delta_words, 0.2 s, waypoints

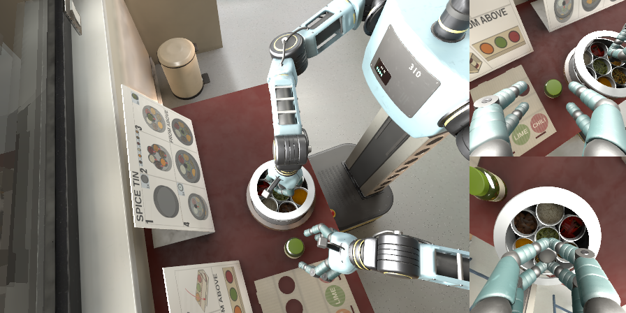R 81 794 283, 1 100 0, -78 1 62, 0, tips 20 -4 129, 19 6 131, -19 4 128, -19 -6 129. L 138 758 97, -55 82 15, 26 -1 97, 60, tips 19 38 131, 19 -38 131, -19 -38 131, -19 38 131. Base. Camera 910, -6 90 43, 100 7 0

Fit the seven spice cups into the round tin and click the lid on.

R right 1 down 5 away 1 tipaway 0t499524484i500461467m500467474r500536472 L right 0 open 1t500501500i500500500m500500500r500500500 B500500500
